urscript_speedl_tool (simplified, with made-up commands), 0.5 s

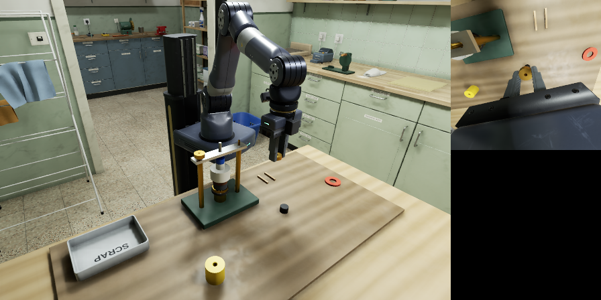R 145 369 647, -1 100 0, 76 0 66, 25. Base. Camera 1360, 0 48 88, 100 -1 0

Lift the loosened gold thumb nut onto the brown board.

speedl(in_tool([-0.053, 0.044, 0.112, 0.00, 0.00, 0.69]), a=5)
rq_move(215)
set_base([0.000, 0.000, 0.000])
